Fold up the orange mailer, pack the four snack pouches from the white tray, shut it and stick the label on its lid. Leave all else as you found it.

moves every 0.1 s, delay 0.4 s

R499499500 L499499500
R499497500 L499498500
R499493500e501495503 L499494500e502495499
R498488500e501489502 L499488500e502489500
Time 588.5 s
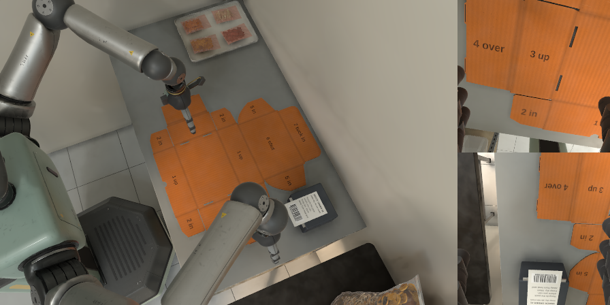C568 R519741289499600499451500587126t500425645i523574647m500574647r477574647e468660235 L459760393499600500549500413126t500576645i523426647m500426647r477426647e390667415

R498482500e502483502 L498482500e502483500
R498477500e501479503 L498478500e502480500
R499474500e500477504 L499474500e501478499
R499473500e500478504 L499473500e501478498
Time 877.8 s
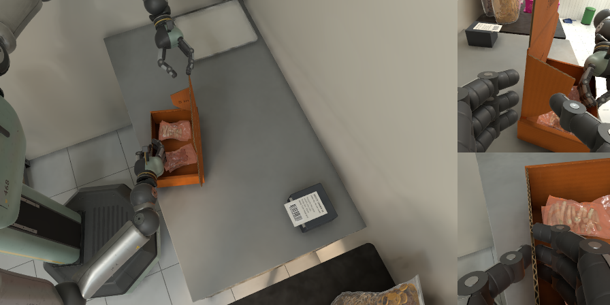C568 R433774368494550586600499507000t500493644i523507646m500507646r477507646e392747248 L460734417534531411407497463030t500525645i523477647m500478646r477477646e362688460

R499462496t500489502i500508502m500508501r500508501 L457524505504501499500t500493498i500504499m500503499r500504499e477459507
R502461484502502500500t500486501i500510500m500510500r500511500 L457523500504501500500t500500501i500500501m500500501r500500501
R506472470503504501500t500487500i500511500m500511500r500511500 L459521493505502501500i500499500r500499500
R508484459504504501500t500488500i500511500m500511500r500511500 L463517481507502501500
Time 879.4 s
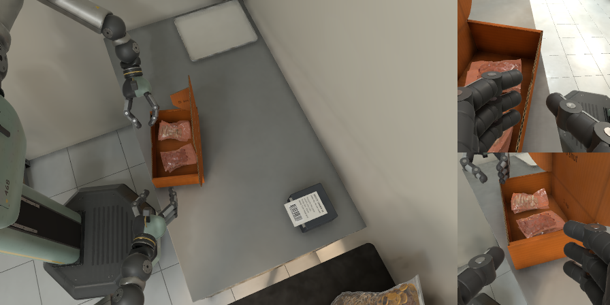C568 R446754319510539592599500489059t500461645i523537647m500538646r477538647e379737212 L430759380519549415402500479024t500522645i523480647m500480647r477480646e349684462

R548498502502501501500 L499527499t500498500i500502500m500502500r500501500
R549498502502501501500 L498518500t500495500i500505500m500505500r500505500
R548498502 L499507500t500495500m500505500
R546499503501501500500 L499502500t500495500i500505500m500505500r500505500
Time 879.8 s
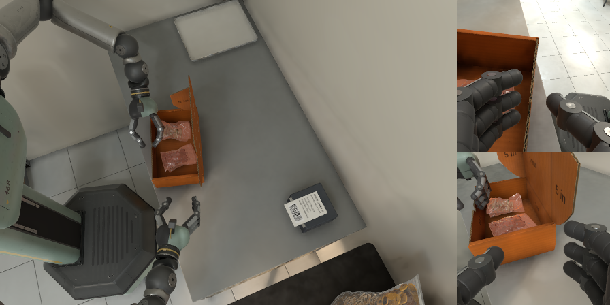C568 R465753314512535593599501487059t500461645i523538647m500538646r477538647e389735213 L432766368513550414401500485024t500522645i523480647m500480647r477480646e355703456

R540499509501501500500 L499501500t500495500i500505500m500505500r500505500
R523500524 Lt500495500i500505500m500505500r500505500
R506500535 L499501500t500495500i500505500m500505500r500505500
R497501526 L499504500t500495500i500505500m500505500r500505500
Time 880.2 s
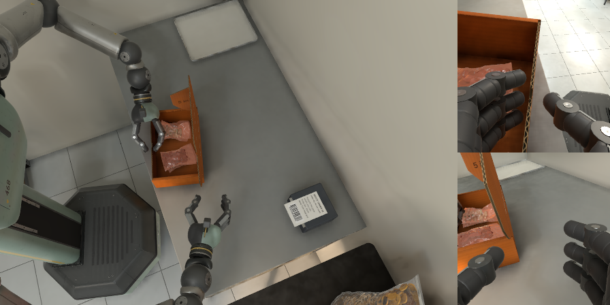C568 R487752316512533594599503486059t500461645i523538647m500538646r477538647e407731221 L432773368513550414401500485017t500518645i523484647m500484647r477484646e356707453

R498499509 L499508499t500495500i500505500m500506500r500505500
L499509499t500495500i500506500m500506500r500505500
L498510499t500495500i500501500m500501500r500500499
L498509499499501501500t500492496i500505497m500505497r500505497
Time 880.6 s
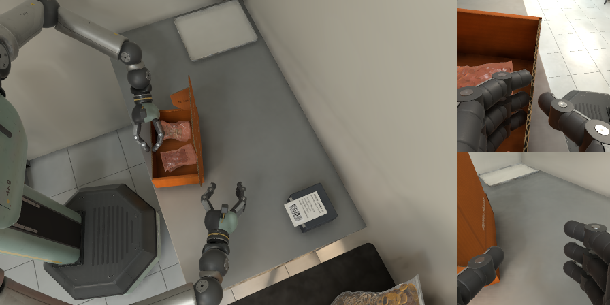C568 R495753327512532594599503486059t500461645i523538647m500538646r477538647e417729230 L433774368513550414401500485007t500513645i523489647m500489647r477489647e356707453

Lt500481489i500512494m500512494r500511495
L499506499t500472480i500518490m500519490r500518491
Lt500472480i500518491m500519490r500518491
Li500519491r500519491
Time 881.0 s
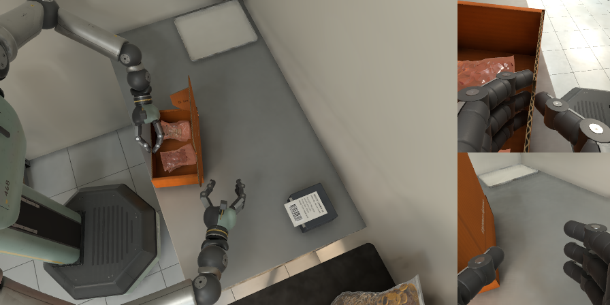C568 R495753327513532594599503486059t500461645i523538647m500538646r477538647e417729232 L432776368515552416401501484000t500509645i523491648m500491648r477490647e356708453

Lm500519491
hold
hold
hold
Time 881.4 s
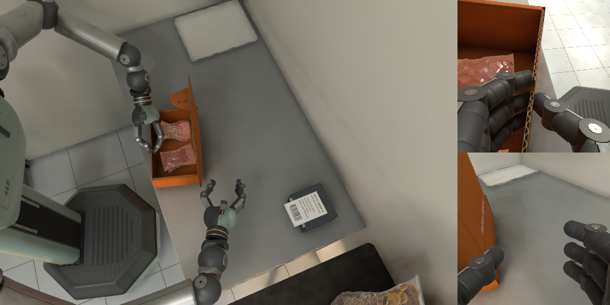C568 R495753327513532594599503486059t500461645i523538647m500538646r477538647e417730232 L433777368515553416401501483000t500506643i523492646m500492647r477491646e356708453

R489499500501500497500
R477498500501500494500
R472497499501500493500
R473496500501500494500
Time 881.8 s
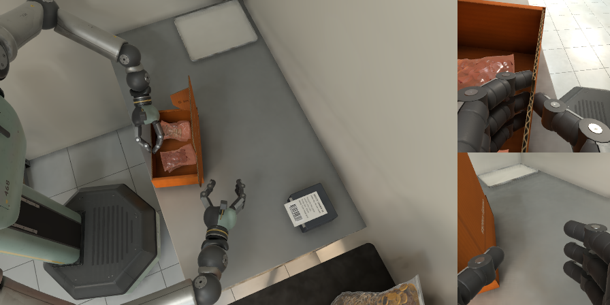C568 R495753327513532594599503486059t500461645i523538647m500538646r477538647e417730232 L433777368515552416401501483000t500506643i523492646m500492647r477491646e356708453

R474497504501500495500t500499500
R474497508
R476495511500500499500
R480492514t500498500
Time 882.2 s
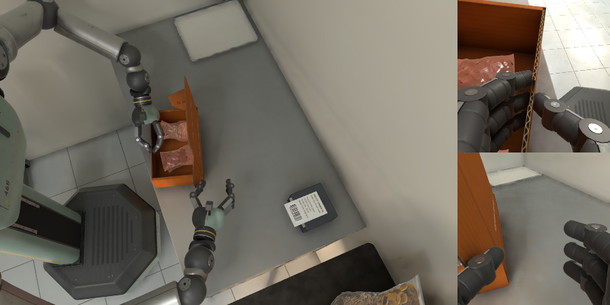C568 R486752327515530594599495485059t500461645i523538647m500538646r477538647e410734228 L432777368515552416401501483000t500506643i523492646m500492647r477491646e356708453

R484490517500497501500
R488488520500494502500t500499500i500498500m500498500r500498500
R493489521499492502500
R496490521499492503500
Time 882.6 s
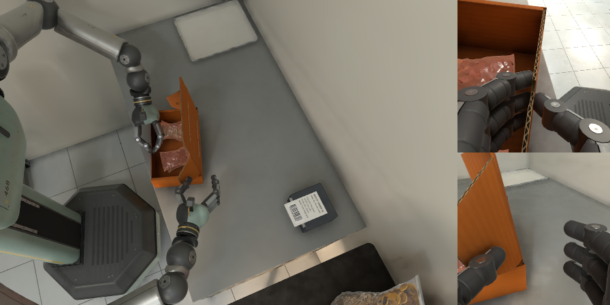C568 R476750330517529594599491485058t500463645i523538647m500538646r477538647e401738226 L432777368515552416401501483000t500506643i523492646m500492647r477492646e356708452

R498492519500493502500t500498501
R498495517500493501500
R498496515500494500500t500498501
R499496515500495500500t500501500i500498500m500498500r500498500
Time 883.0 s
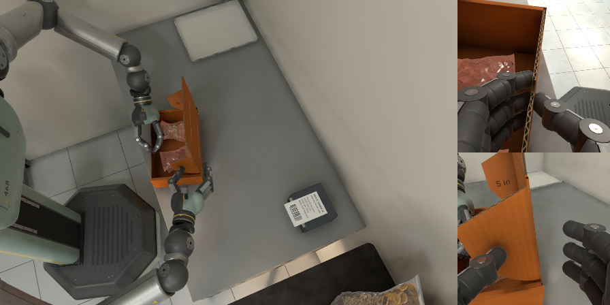C568 R471746338508530595600493494056t500464644i523537647m500537646r477537647e404737229 L432777368515552416401501483000t500506643i523492646m500492647r477492646e356709452

R500497513t500505500i500495500m500495500r500495500
R501498511500500500500i500495500r500495500
R502498510500502500500t500505500i500495500m500495500r500495500
R502499509500503500500t500499500i500494500m500494500r500494500
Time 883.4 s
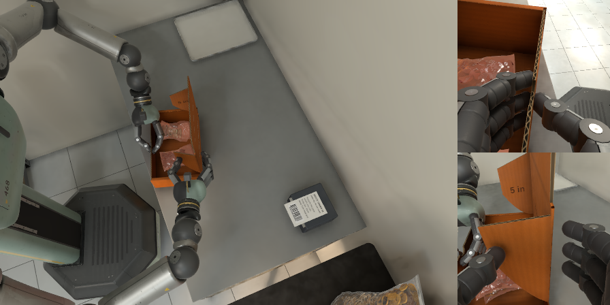C568 R470744345498530595600495504057t500462645i523536647m500536646r477536647e412735235 L432777368515552416401501483000t500506643i523492646m500492647r477492646e356709452

R501499506500505500500i500491500m500492500r500491500
R501500502500507500500t500497500i500489500m500490500r500489500
R501500501500507500500i500488500m500488500r500488500
R501500501500507500500t500507499i500499499m500499499r500499499
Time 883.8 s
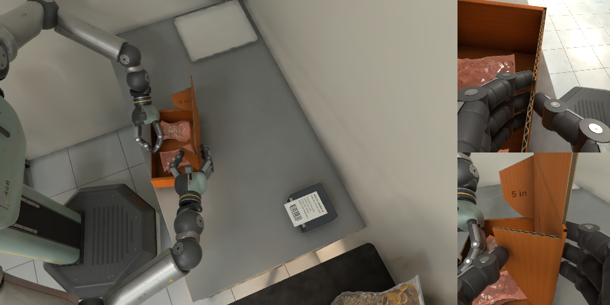C568 R470743350498530595600495504048t500466645i523531647m500531647r477531647e414734238 L432777368515552416401501483000t500506643i523492646m500492647r477492646e356709452

R501499500499507500500t500509499
R500499500499507500500t500513498i500502499m500501499r500500499
R500499499499505500500i500498499m500498499r500497499
R499500499i500495499m500496500r500495499
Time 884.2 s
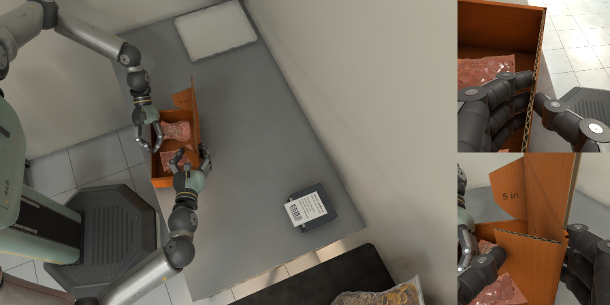C568 R471743351506530595600495495040t500463645i523521647m500521647r477520647e411737239 L432777368515552416401501483000t500506643i523492646m500492647r477492646e356709452

Rt500506499i500493499m500495499r500493498
Rt500506499i500493499m500494499r500492498
Rt500507499m500494499
Rt500508498i500495499m500495499r500493498
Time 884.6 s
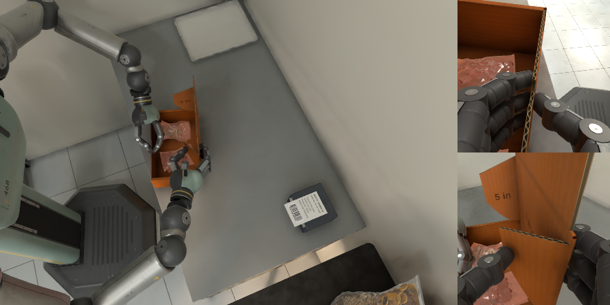C568 R471742351514532594599495487033t500472644i523523646m500523646r477522646e406739238 L432777368515552416401501483000t500506643i523492646m500492647r477492646e356709452

Rt500509498i500496499m500495499r500493498
Rt500509498i500495499m500495499r500492498
Rt500509498i500495499m500494499r500492498
Rt500508498i500495499m500494499r500491498
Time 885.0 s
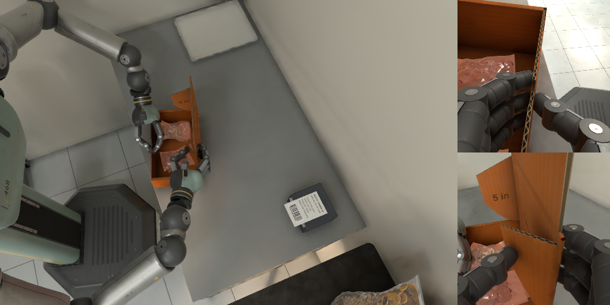C568 R471743351514532594599495487024t500476644i523517645m500518645r477518646e406739238 L432777368515552416401501483000t500506643i523492646m500492647r477492646e356709452

Rt500509498i500495499m500493499r500491498
Rt500509498i500495499r500490498
Rt500509497i500495499m500494498r500490497
R499499499t500509497i500494499m500493498r500490497
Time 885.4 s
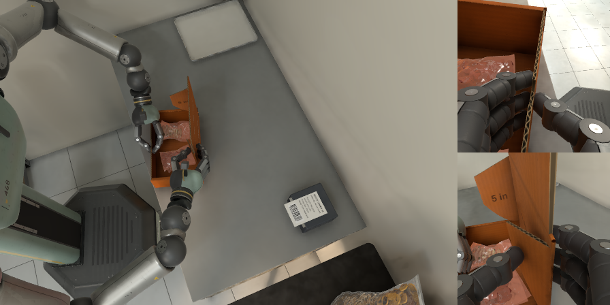C568 R472743351514532594599495487014t500482642i523513645m500513645r477514645e406739238 L432777368515552416401501483000t500506643i523492646m500492647r477492646e356709452

Rt500509497i500494499m500492498r500489496
Rt500510496r500488496
Rt500512495i500494498m500492497
Rt500513495i500494498m500492497r500487496 L499503500t500485492i500509496m500510496r500509496
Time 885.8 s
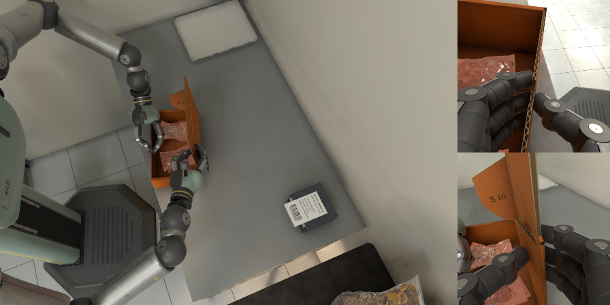C568 R472743351514532594599495487005t500487642i523508644m500509644r477510645e406739238 L432777368515552416401501483000t500506643i523492646m500492647r477492646e356709452

Rt500514494i500493497m500491496r500487495 L498500500497503501500t500500501i500501500m500501500r500501500
Rt500515493r500486494 L498497500t500501500i500499500m500499500r500499500
Rt500516493i500492496m500490496 L498494499497503501500
Rt500517492i500491496 L498482498t500499499m500501499r500501499
L499463499t500499499m500501499r500501499
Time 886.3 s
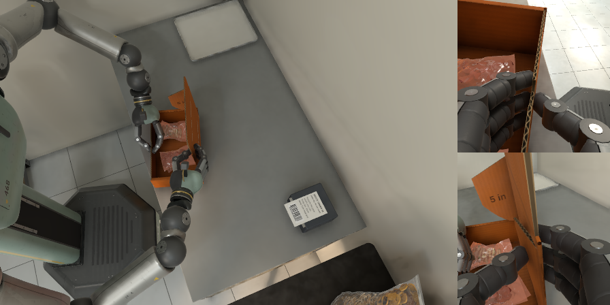C568 R472742351514532594599495487003t500487643i523506644m500508645r477509646e406739238 L432777368515552416401501483000t500507643i523492646m500492647r477491646e356709452

Rt500519491i500489495m500490495r500486494 L499457509t500503499i500497499m500497499r500497499
R499500499t500517493i500490496m500491496r500488495 L499467523498498499500t500508500i500493500m500492500r500492500
Ri500490495 L500479537497496499500t500513501i500489500m500489500r500489501
L500488547496495499500t500515501i500488500m500488500r500488501
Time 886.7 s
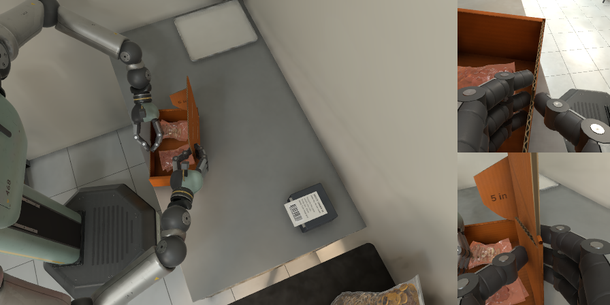C568 R472742351514532594599495487003t500487643i523506644m500507645r477508645e406739238 L432771368512550414401500486001t500509644i523491647m500490647r477490646e357707453

L502492552496495499500t500515501i500487500m500488500r500488500
Rt500520490i500488494m500489495r500487494 L501493552496495499500t500514500i500487500m500488500r500488500
Rt500522488i500486493m500487494r500485493 L501493552496494499500t500514500i500487500m500488500r500487500
Rt500523488i500485492r500484493 L501493551496494499500t500513500i500488500m500488500r500487500
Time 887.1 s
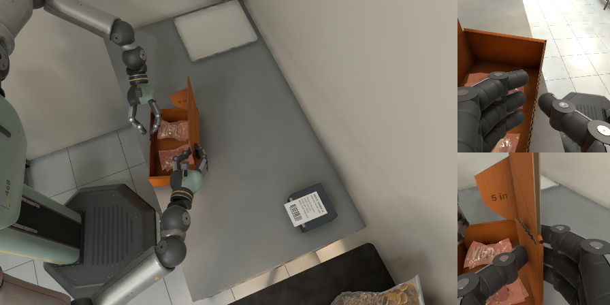C568 R471742351514532594599495487003t500487643i523506645m500507645r477508646e406739238 L432758380516548414402500482015t500516644i523484646m500483646r477482646e352694459

Rt500525486i500484491m500486493r500483492 L502492549496495499500t500510500i500491500m500491500r500491500
Ri500483491 L505489546496495499500r500495500
Rm500485493 L510486539496495499500t500495500i500506500m500506500r500506500
L516481530497497499500t500491500i500511500m500511500r500511500
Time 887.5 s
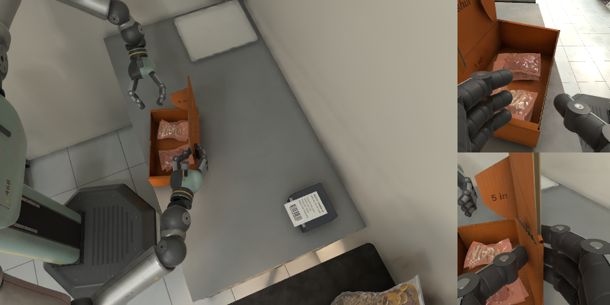C568 R472742351514532594599495487002t500487643i523506645m500507645r477507646e406739238 L433756403524542413403500474044t500531645i523469646m500469646r477469647e349680463

L520478522497498499500t500489500i500511500m500511500r500512500
L522478514497499499500t500494500i500502500m500502500r500502500
L522479508497500499500t500483495i500508498m500508498r500508498
L522478505497501498500t500499500i500501500m500501500r500502500e527515494
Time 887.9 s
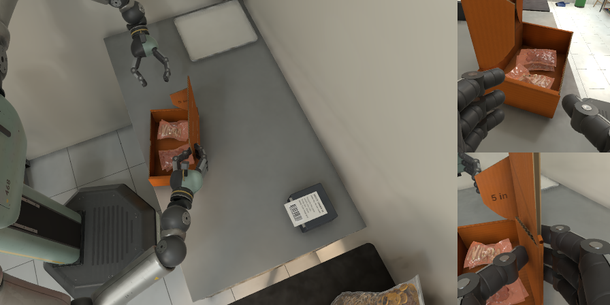C568 R472742351514532594599495487002t500487643i523506644m500507645r477507646e406739238 L437751423531537412406500467053t500536645i523465646m500465647r477465647e349675463

L519479500496502498500t500498500i500502500m500502500e531515494
Rt500525487i500482490m500486493 L517481495495504498500t500505502i500499501m500498501r500499501
L516482493495506497500
L514483491495506496500
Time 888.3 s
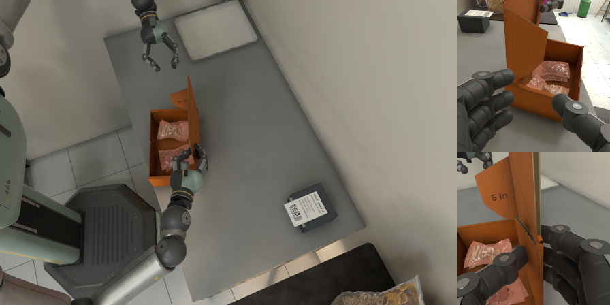C568 R472742351514532594599495487002t500487643i523505644m500506645r477507646e406739238 L447742429532532411406500466032t500524643i523474646m500474646r477474646e356682462

L512484488494506496500e537487494
L510486487494507496500e533481493
L511486488495507496500e530479493
L513484485493509495500e528481492
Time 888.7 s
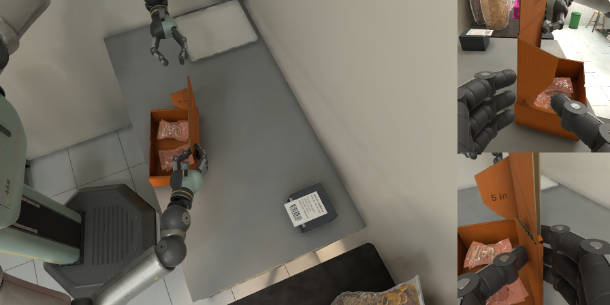C568 R472742351514532594599495487002t500487643i523505644m500506645r477507646e406739238 L455734428527524407404502472035t500526645i523474646m500474647r477474647e370685460

L515481482492511494500e528484489
Ri500481489 L509487486495508496500e520492491
L502495494498503499500
hold
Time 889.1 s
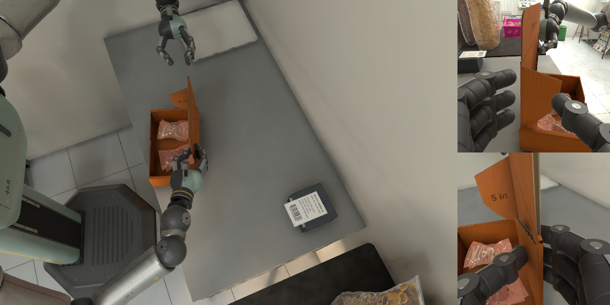C568 R472742351514532594599495487002t500487643i523505644m500506645r477507646e406739238 L460728423519514403402506482035t500527645i523474646m500474647r477474647e384678457

hold
hold
hold
L499499498
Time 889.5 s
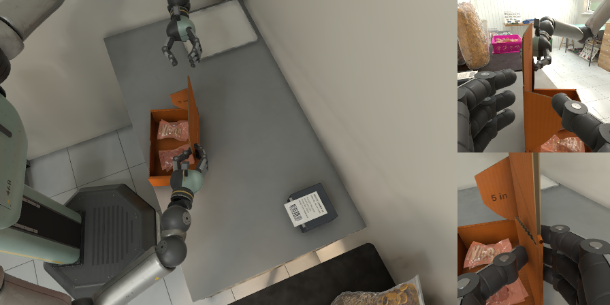C568 R472742351514532594599495487002t500487643i523505644m500506645r477507646e406739238 L463723419510507401401510491036t500527645i523474646m500474647r477474647e392674455

hold
Rt500524487i500480488 L499499498
L499499498
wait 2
L504498480500501502500t500497500i500503500m500503500r500503500
L509498462500503504500i500501500m500502500r500502500
L508499457t500486496i500507498m500507498r500507498e505521494
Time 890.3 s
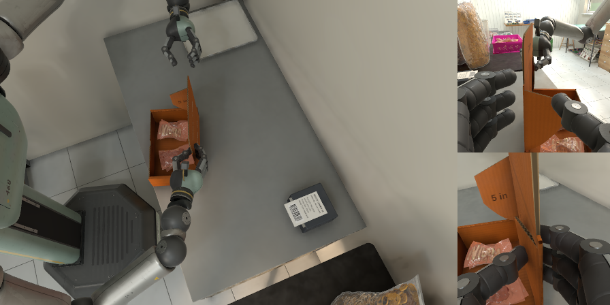C568 R472742351514532594599495487002t500487643i523505644m500506645r477507646e406739238 L463723419510507401401509491036t500527645i523474646m500474647r477474647e392674455

L504499464t500498500i500502500m500502500r500502500e492526499
Rt500524488i500480487r500484493 L500499468t500495499i500503500m500503500r500503500e484527502
L500498471t500488496i500507499m500508499r500507499e484523502
L500498482t500502501i500499500m500499500r500499500e491513501
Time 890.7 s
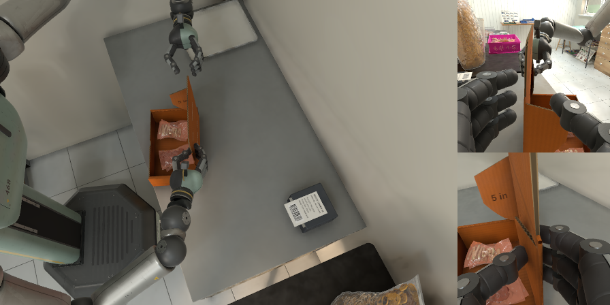C568 R472742351514532594599495487002t500487643i523505644m500506645r477507646e406739238 L466723409507507400400506493032t500525645i523476646m500476647r477476647e394677453

L500498493i500499501m500500501r500499501e498504500
Lt500508503i500497501m500497501r500497501
Lt500501502i500500501m500501501r500501501
Lt500497501i500505500m500505500r500505500
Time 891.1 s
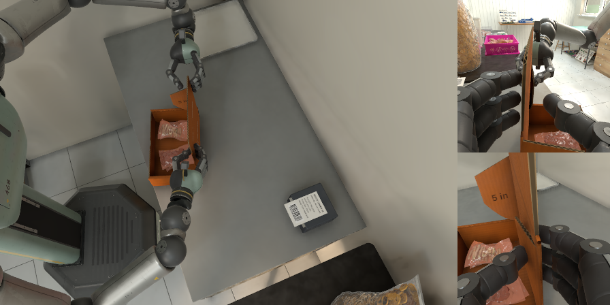C568 R471742351514532594599495487002t500487643i523505644m500506645r477507646e406739238 L467723396507507400400506494017t500516643i523481646m500481646r477481646e388687454

Lt500495500
Ri500479487 Lt500494500i500505500m500506500r500506500
Lt500494500i500505500m500506500r500505500
Lt500495500i500505500m500501500r500505500
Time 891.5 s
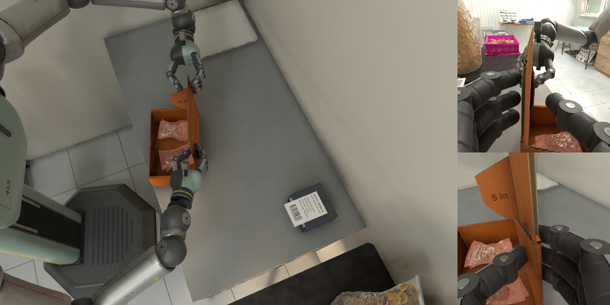C568 R472742351514532594599495487002t500487643i523505644m500506645r477507646e406739238 L467723395507507401400506493023t500521645i523479647m500480647r477479647e387688454

Lt500495500i500506500r500501500
Lt500495500i500503500
Lt500495500i500500499
Lt500495500
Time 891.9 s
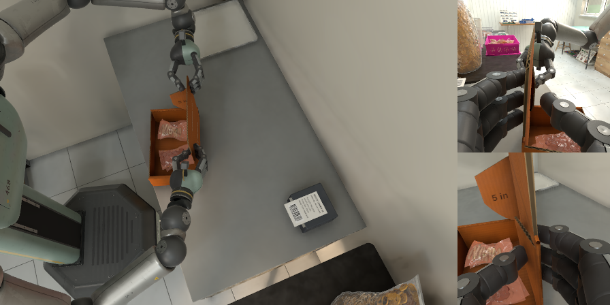C568 R471742351514532594599495487002t500486643i523504644m500506645r477507646e406739238 L467723396507507401400506493012t500515645i523485647m500485647r477485647e387688454

Lt500497498i500504499m500503499r500503499
Lt500488493i500510497m500508497r500509497
Ri500479486m500487494 Lt500479486i500516494m500514494r500515494
Lt500473482i500519492m500517493r500518492
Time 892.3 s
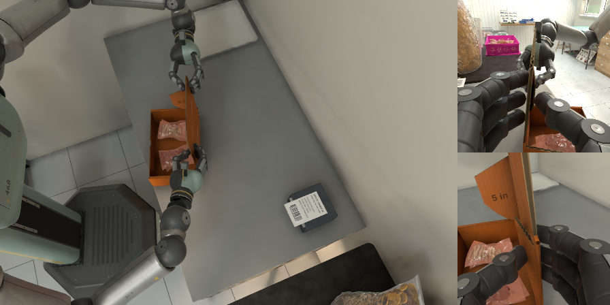C568 R471742351514532594599495487002t500486643i523504644m500506645r477507646e406739238 L467723396507507401400506493008t500510645i523486647m500484647r477485647e387688454

Lt500475483
Lm500514494
hold
hold
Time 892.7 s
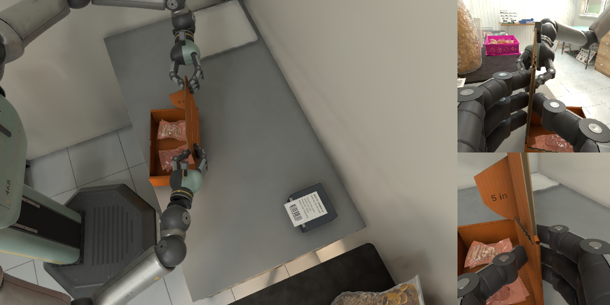C568 R471742351514532594599495487002t500486643i523504644m500506645r477507646e406739238 L467723395507507400400506493000t500505642i523490646m500489645r477489646e387689454

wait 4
Ri500478485
L498499499500500496500
L496500499501500489500
L494500499501500483500
L493500499502500481500
L493500499502500481500
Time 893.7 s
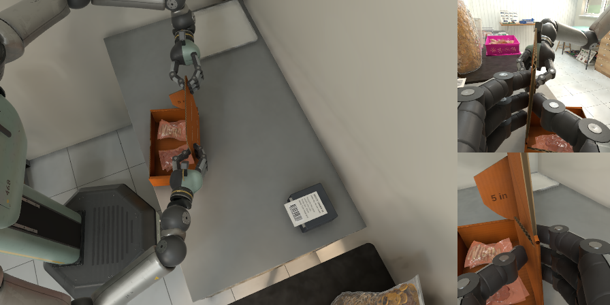C568 R471742351514532594599495487002t500486643i523504644m500506645r477507646e406739238 L467723395507507401400506493000t500504642i523490646m500490645r477489646e387689454

L494500499501500480500i500519491
L494501499501501480500
L494501498502501480500i500521490r500512494
L494501498502500480500
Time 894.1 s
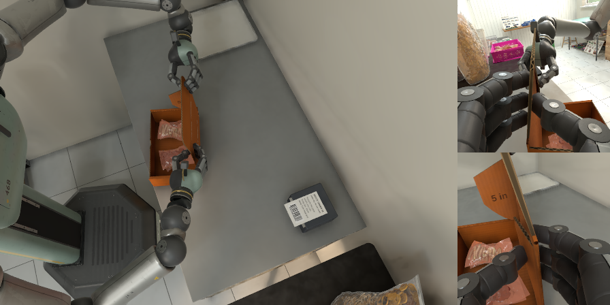C568 R471742351513532594599495488002t500486643i523504644m500506645r477507646e406739238 L466723395509507401404526493000t500504642i523489646m500490645r477490646e382690455

L494502498502500481500
L495502499502500481500
L496502499502500480500
Rt500524488m500488494r500482491 L496503499502500480500
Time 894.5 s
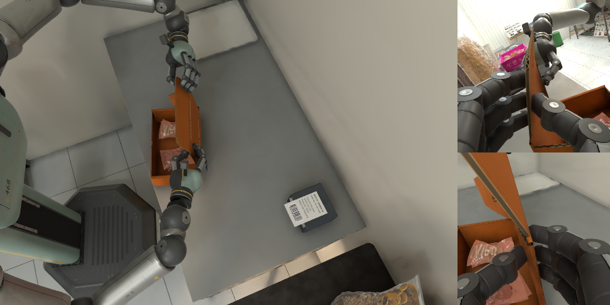C568 R471743351513532594599495488002t500486644i523503643m500506645r477508647e406739238 L464724395511505401415553494000t500504642i523488647m500490645r477492645e378690457

L495503499502500480500
L496503498502500481500
L496503498502500481500
L496504499502500480500
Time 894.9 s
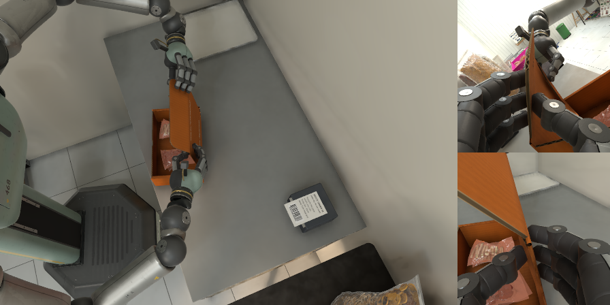C568 R471743351514532594599495488002t500486644i523502643m500506645r477508647e406739238 L462726395512504401433574495000t500504642i523488647m500490645r477492645e375690458

L497504499502500480500
L498504499502500481500
L498504499502500481500i500522489r500511495
L498504499502500480500
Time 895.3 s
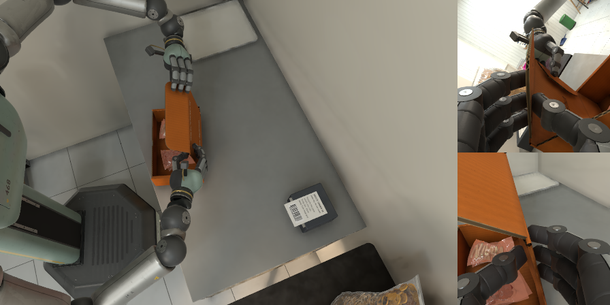C568 R471743351514532594599494488002t500486644i523502643m500506645r477508647e406739238 L461727395513502401456590496000t500504642i523488647m500490645r477492645e373690458

L498504499502500480500
L499504499502499480500
L499504499502499480500
Ri500482487r500481490 L499504499502500480500
